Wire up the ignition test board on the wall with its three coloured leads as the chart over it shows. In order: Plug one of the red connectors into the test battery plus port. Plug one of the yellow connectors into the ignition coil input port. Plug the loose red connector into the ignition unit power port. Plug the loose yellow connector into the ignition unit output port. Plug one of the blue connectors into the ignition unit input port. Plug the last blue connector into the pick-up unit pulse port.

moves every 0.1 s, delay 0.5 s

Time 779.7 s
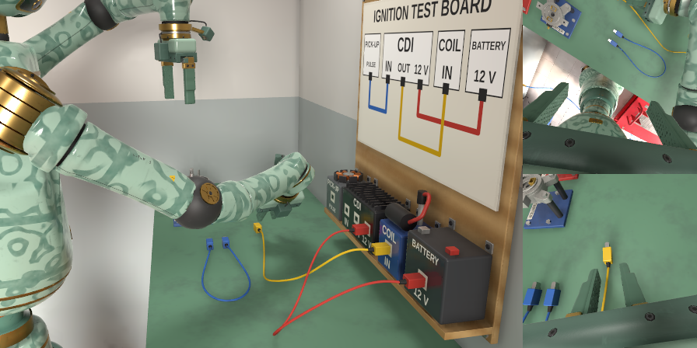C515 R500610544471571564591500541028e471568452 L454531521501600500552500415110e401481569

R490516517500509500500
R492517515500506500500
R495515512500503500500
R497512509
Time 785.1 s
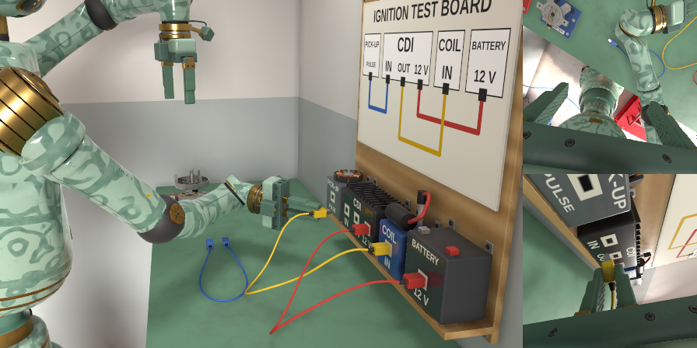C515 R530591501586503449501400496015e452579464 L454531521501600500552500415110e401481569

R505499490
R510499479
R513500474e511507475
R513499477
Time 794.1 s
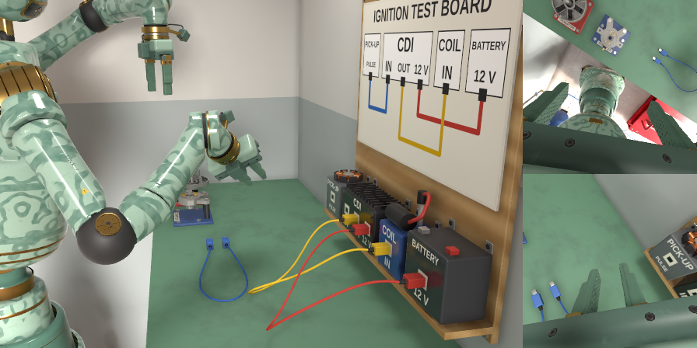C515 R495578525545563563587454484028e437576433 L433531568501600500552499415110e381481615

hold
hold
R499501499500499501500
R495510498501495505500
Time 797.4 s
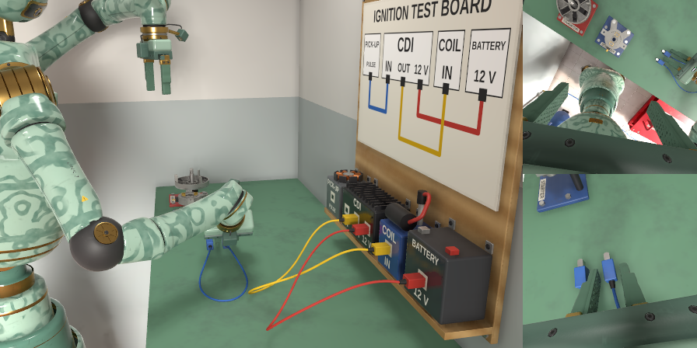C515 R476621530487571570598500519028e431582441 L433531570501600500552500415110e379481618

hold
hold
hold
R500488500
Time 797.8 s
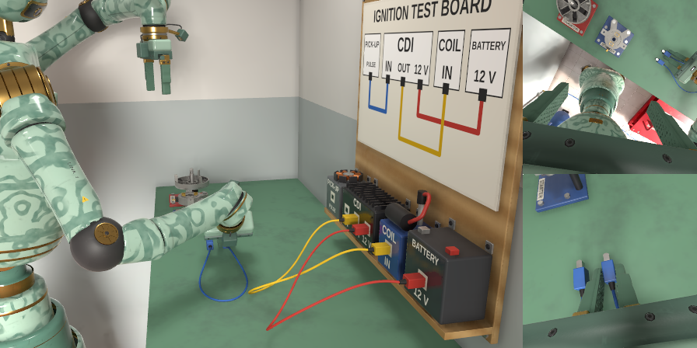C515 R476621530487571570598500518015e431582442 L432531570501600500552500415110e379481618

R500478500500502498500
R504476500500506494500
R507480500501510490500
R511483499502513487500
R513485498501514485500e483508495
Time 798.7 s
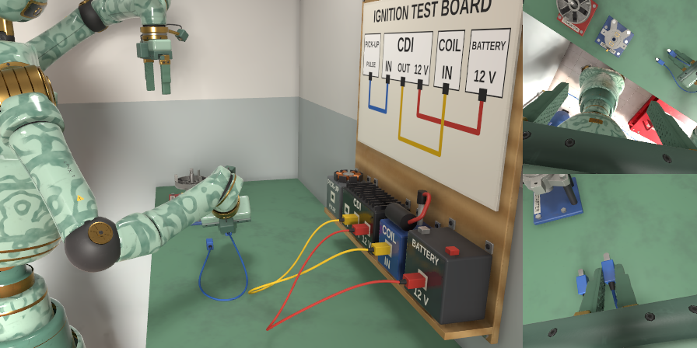C515 R478612530502571571599490508015e430581438 L432531570501600500552500415110e379481618

R517491496497514486500
R518492495496514486500
R518493494495514486500
R518493494495515486500
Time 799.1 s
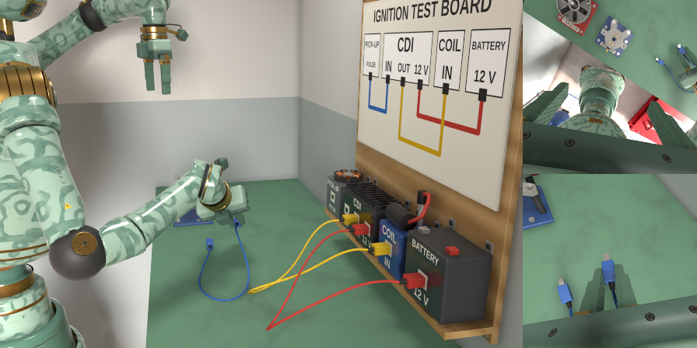C515 R485607529530568567595469489015e424584438 L432531570501600500552500415110e379481618

R518494494494515486500
R518494494493514487500
R517494494493514488500
R517494494492514488500
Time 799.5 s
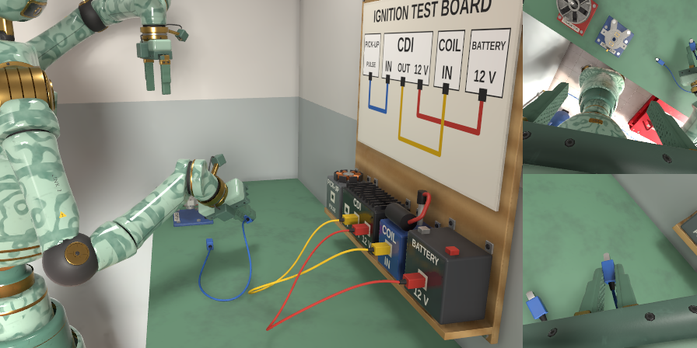C515 R492603527555562556583451473015e418590442 L432531570501600500552500415110e379481618

R516495493491515488500
R517494493491515488500
R516494493491514489500
R516494493490514490500
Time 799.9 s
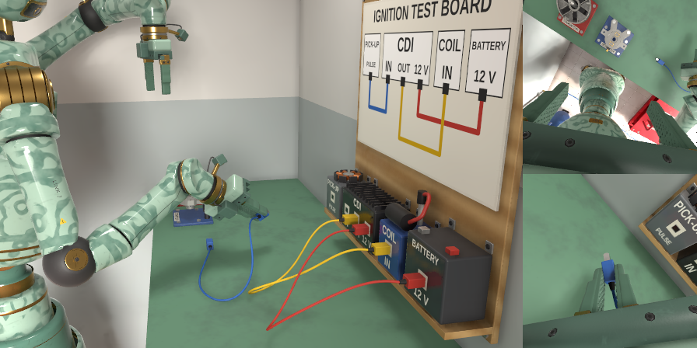C515 R500600524576553538565434463015e413595452 L432531570501600500552500415110e379481618

R515494493489514491500
R515494494488514491500
R514494494488514491500
R514494493488514492500
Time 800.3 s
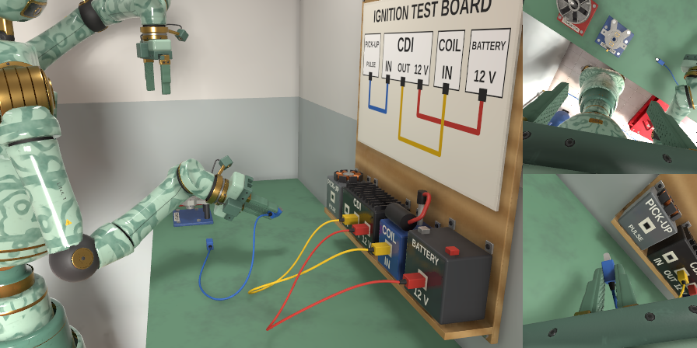C515 R507598522590542515544420460015e411598462 L432531570501600500552500415110e379481618

R514494493488514493500
R514493493488514493500
R513493493487514494500
R513493493487514495500
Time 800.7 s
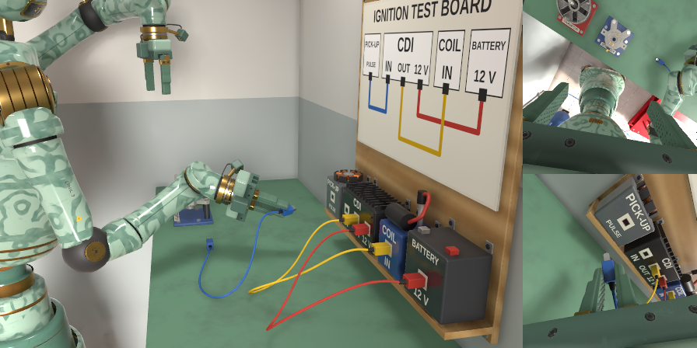C515 R514595519595530490525409467015e413599472 L432531570501600500552500415110e379481618

R513493493487514495500
R513493494488513496500
R513494495491510498500
R512495496495506499500
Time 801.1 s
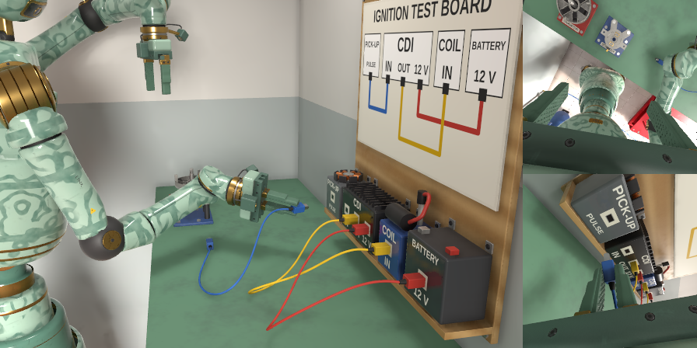C515 R520593516593515467509402480015e418596482 L432531570501600500552500415110e379481618

R507497497
hold
hold
R499499500
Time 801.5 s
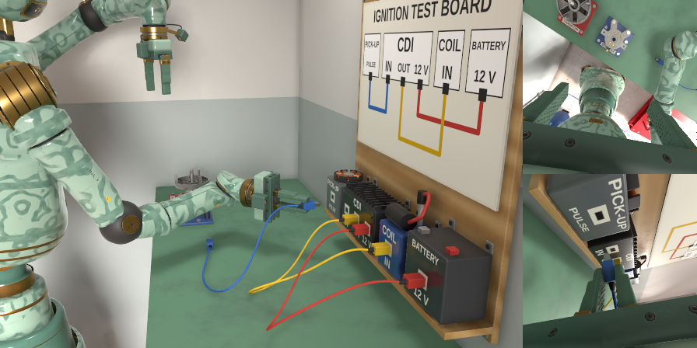C515 R526590513586502448500400497015e425592491 L433531570501600500552500415110e379481618

R500499499
R504500492
R508500484
R510500479
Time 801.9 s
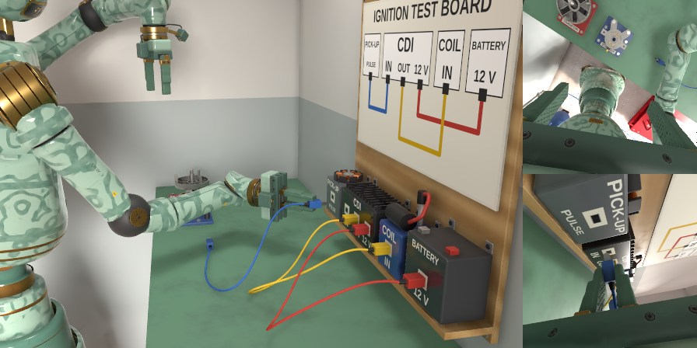C515 R529589512584500445500400500015e429589494 L433531570501600500552500415110e379481618

R510499478
R510499481
R510499485
R509500491
R507500496
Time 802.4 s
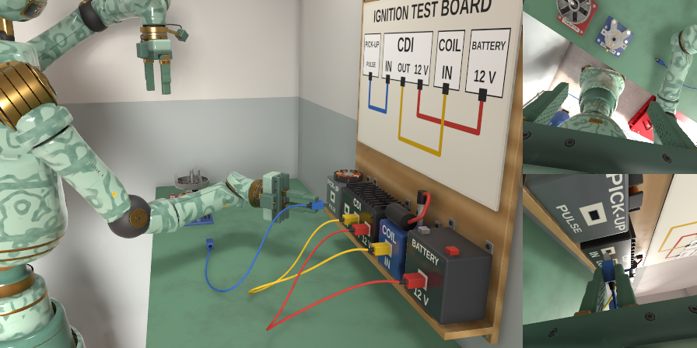C515 R530589509584500445500400500015e430589492 L432531570501600500552500415110e379481618

R504499499
hold
hold
hold
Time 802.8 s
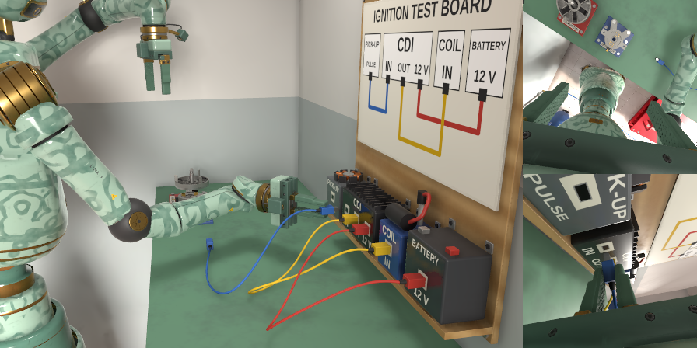C515 R535589501584500446500400500015e432589487 L432531570501600500552500415110e379481618

R500500500
R501500500
R503500500
R504500501
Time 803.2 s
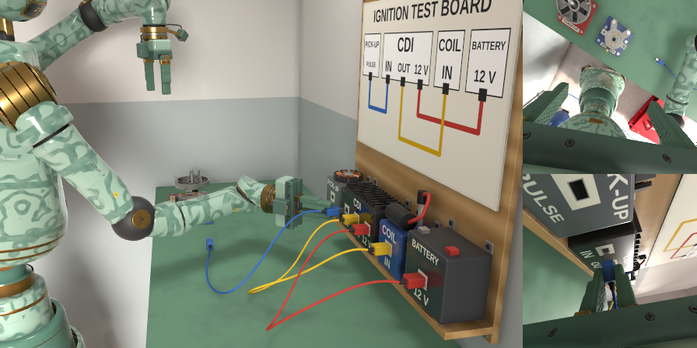C515 R537590500584500446500400500015e433588487 L433531570501600500552500415110e379481618

R505499501
R505499501
R506499501
R506500501
R507500501
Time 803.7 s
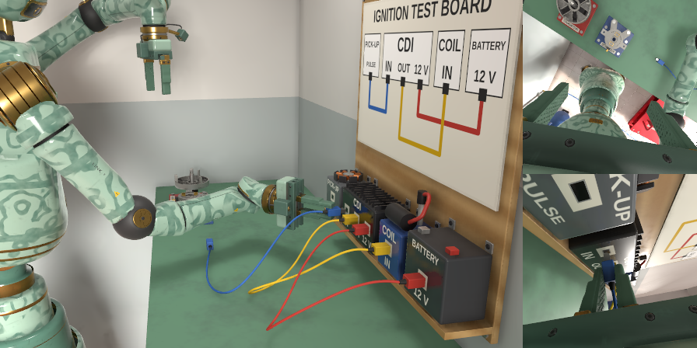C515 R538590501584500446500400500015e434587487 L433531570501600500552500415110e379481618

R507500501
R508500501
R510500501
R511500502
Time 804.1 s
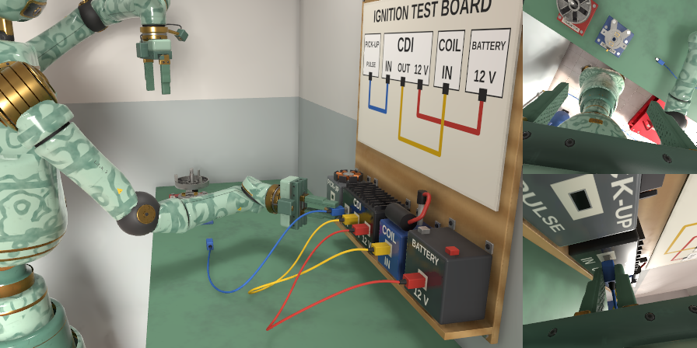C515 R540590501584500445500400500015e436586488 L432531570501600500552500415110e379481618

R501500500500500500500
R501500500500499500500
hold
hold
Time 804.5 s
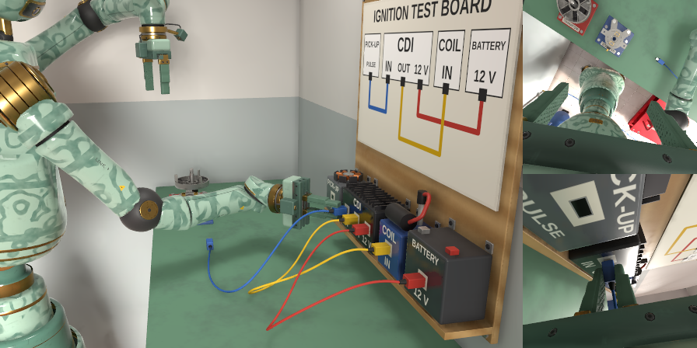C515 R541590501583500445500400500015e437584490 L432531570501600500552500415110e379481618

hold
hold
R501500501
R499500501501498500500
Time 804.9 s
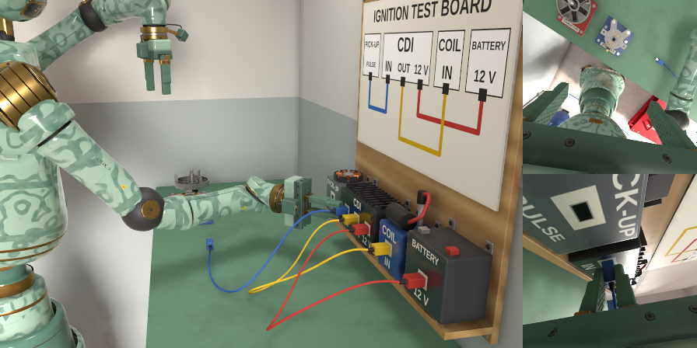C515 R542590501583499445500400501015e438584490 L433531570501600500552500415110e379481618

R498500500
R497500500
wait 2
R499499500
hold
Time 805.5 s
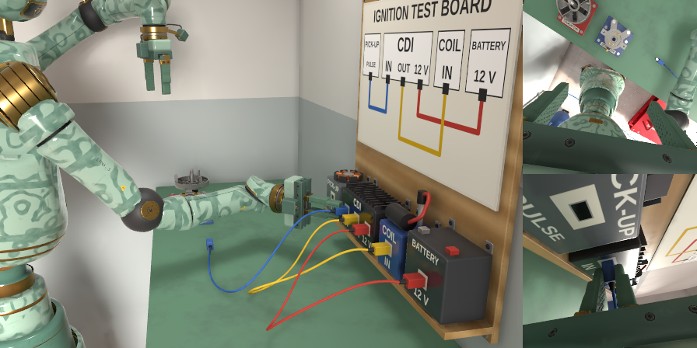C515 R542590501584500446500400500015e437584489 L433531570501600500552500415110e379481618

hold
hold
R499499500500500500513
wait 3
R499499500
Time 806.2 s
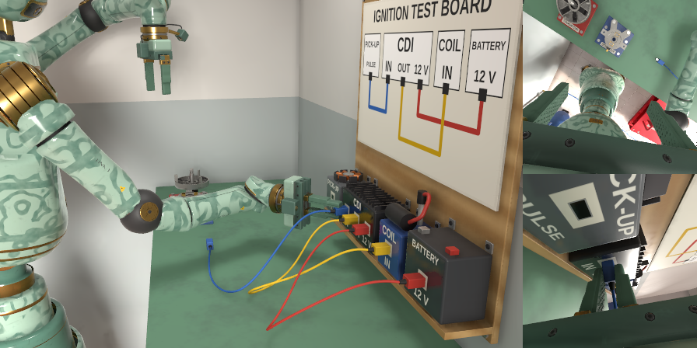C515 R542590501584500446500400500015e437585489 L433531570501600500552500415110e379481618

R491500505
R481500511501499500500
R478500514504495501500
R480499514509491503500
R482498512512488504500
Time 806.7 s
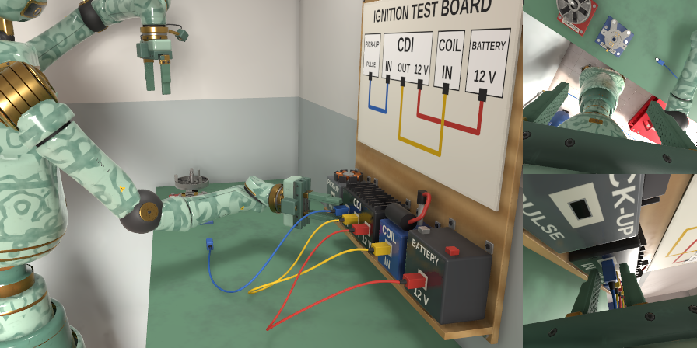C515 R542590501584500446500400500028e437585489 L433531570501600500552500415110e379481618

R483496510512486504500
R483494509512486504500
R484493508512486505500
R484492506512486506500
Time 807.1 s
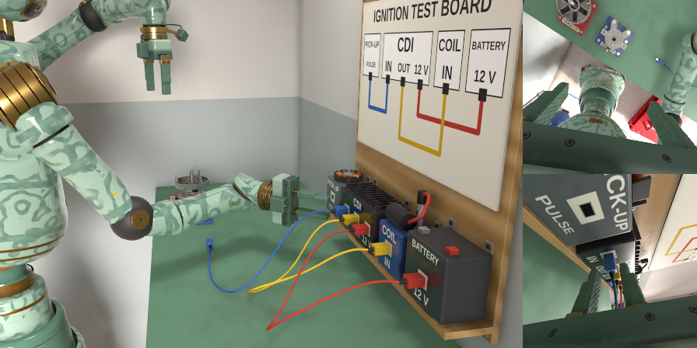C515 R535590506587503450501400496028e432588488 L432531570501600500552500415110e379481618

R484491505511486507500
R484490504511487507500
R483491504510487507500
R482495504510486508500
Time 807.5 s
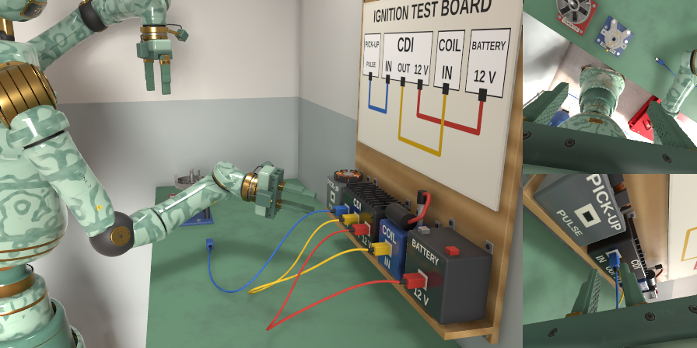C515 R527588510594517470511403479028e424594481 L433531570501600500552500415110e379481618

R480498503510486509500e494501479
R479500503509486510500
R479503503509486510500
R479506503508486511500
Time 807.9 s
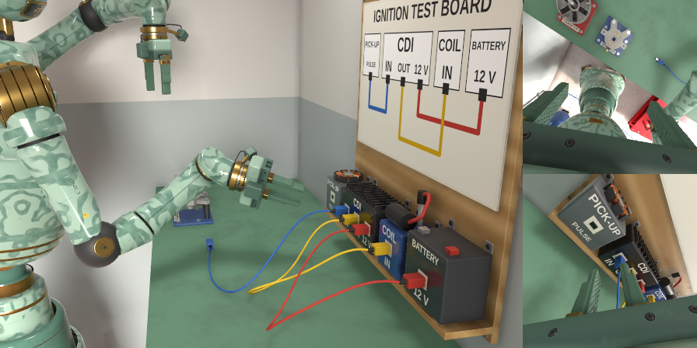C515 R521585512595530492526409467028e418597475 L432531570501600500552500415110e379481618

R479507503508486511500
R479508503507486511500
R479509502507486512500
R480510502506487513500
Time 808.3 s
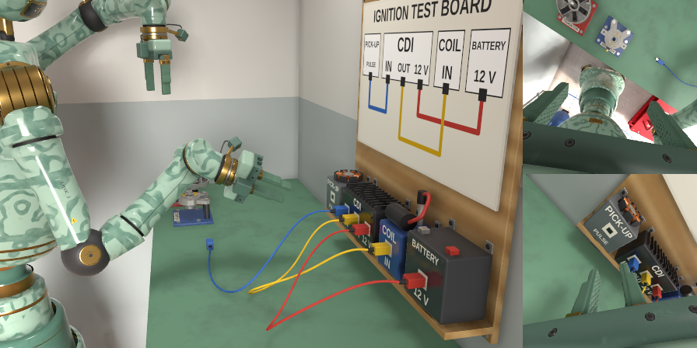C515 R512584514589542516545419462028e415598466 L432531570501600500552500415110e379481618

R480510502505487513500
R479512502505486513500
R479512501504486513500
R479512501504486513500
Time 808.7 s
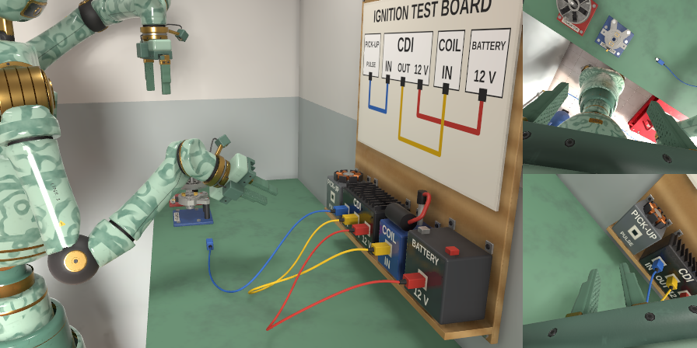C515 R503587515577552538564431465028e413597457 L432531570501600500552500415110e379481618

R480512500503486514500
R480513500502486514500e507489483
R480513500501486514500
R480514500501486514500
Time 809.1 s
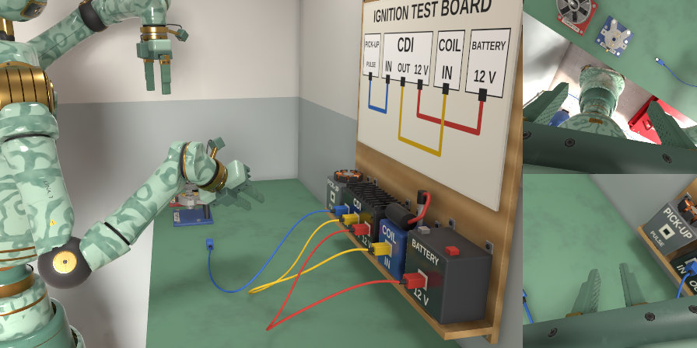C515 R494591516557560556581447475028e413594448 L432531570501600500552500415110e379481618

R480514499500487514500
R481514499499487514500
R482514499499486514500
R482515498498486514500
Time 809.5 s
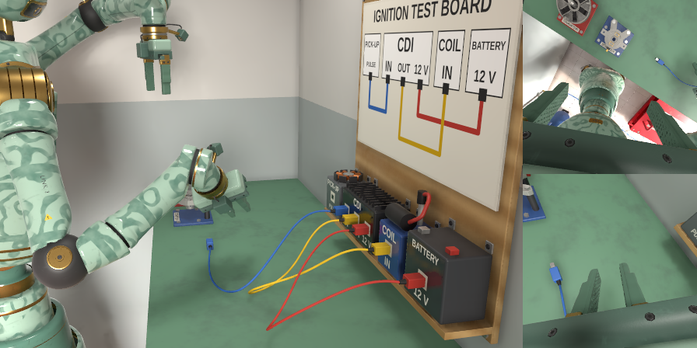C515 R485596516533566568593464491028e415589439 L433531570501600500552500415110e379481618

R482516498498486513500
R486514498498490510500e509497502
R490512498498494506500
R493508499499497503500
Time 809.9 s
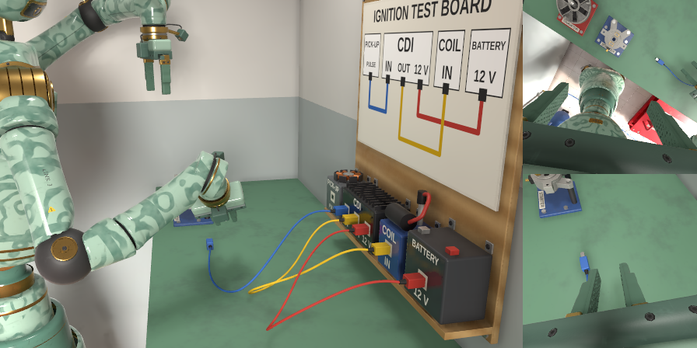C515 R477602516506570571598483509028e419584434 L432531570501600500552500415110e379481618

hold
hold
hold
R497505508500502500500
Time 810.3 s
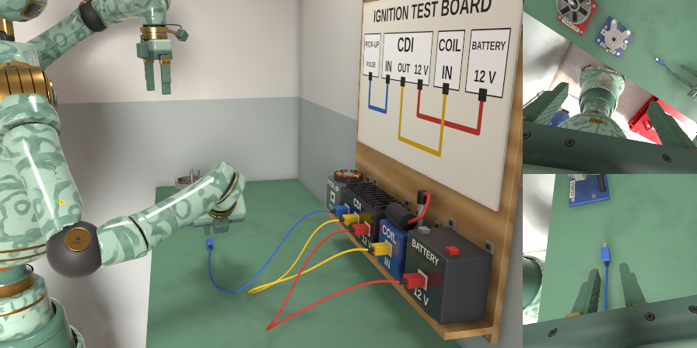C515 R471608516482571568597499526028e425581433 L433531570501600500552500415110e379481618

R494511516500505500500
R492515521500507500500
R493517521500507499500
R495517518500505499500
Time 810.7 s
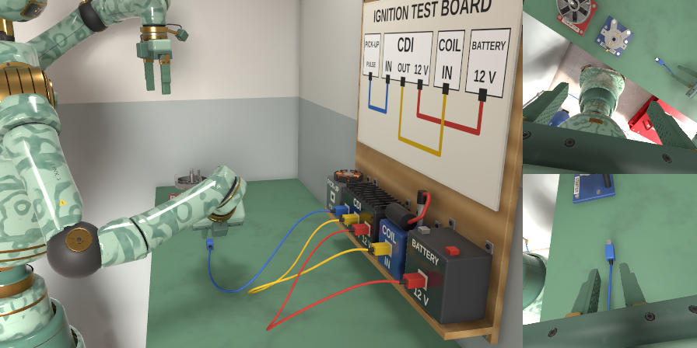C515 R469609516480571568596501528028e425581434 L432531570501600500552500415110e379481618

R496516515e491511516
R498512511500501500500e494508513
R498509507
R499505503
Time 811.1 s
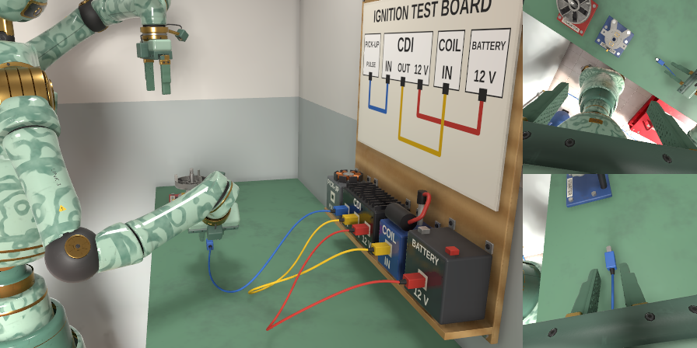C515 R467614522485571569598501521028e422585437 L432531570501600500552500415110e379481618

hold
hold
R500499500500500500472
hold
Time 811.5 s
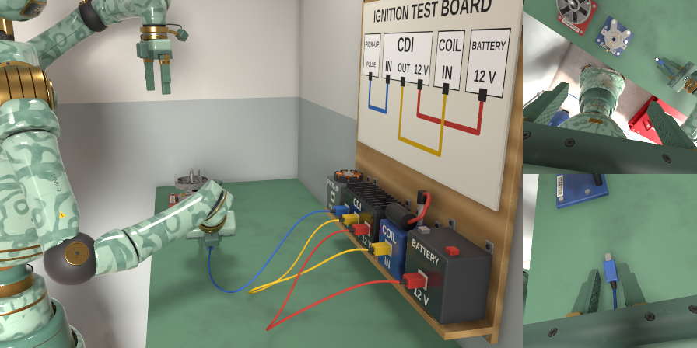C515 R466620528487571570598501518028e418590443 L432531570501600500552500415110e379481618

hold
hold
hold
hold
R500488500500501499500
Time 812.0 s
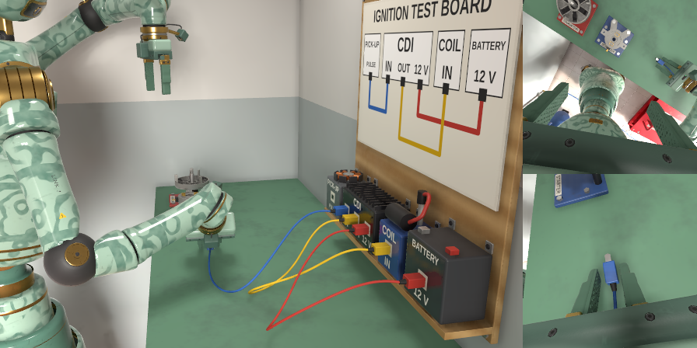C515 R466621528487571570598500518021e418590444 L432531570501600500552500415110e379481618

R501476500500502498500
R504471501500506493500
R508472502501510489500e490504498
R512475503501513487500
R515478504501514486500
